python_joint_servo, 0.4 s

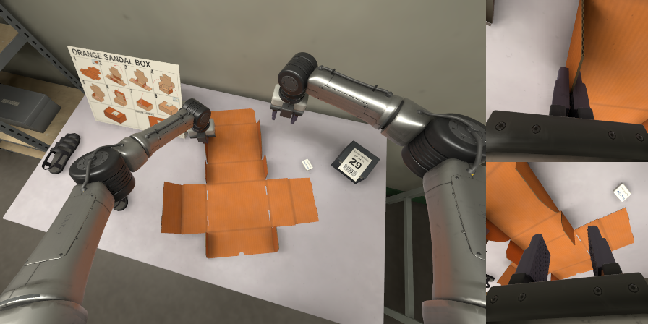R joints 76 27 -87 80 78 -84 69, 594 -131 245, 0 0 -100, -26 -97 0, 50. L joints 59 17 -84 52 68 -70 42, 612 154 56, -1 0 -100, 8 -100 0, 1. Torso joints 482. Base. Head 0 69. Camera 216 0 805, 36 0 -93, 0 -100 0
right.servo_j([1.320, 0.467, -1.518, 1.404, 1.357, -1.472, 1.206])
right.gripper.move(0.050)
left.servo_j([1.031, 0.297, -1.469, 0.909, 1.191, -1.219, 0.737])
left.gripper.move(0.001)
torso.move(0.482)
base.move(0.000, 0.000, 0.000)
head.move(0.000, 1.200)

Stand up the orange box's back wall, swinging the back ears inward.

right.servo_j([1.309, 0.540, -1.503, 1.447, 1.357, -1.476, 1.233])
left.servo_j([1.044, 0.186, -1.464, 0.775, 1.188, -1.211, 0.650])
left.gripper.move(0.000)
head.move(-0.002, 1.199)
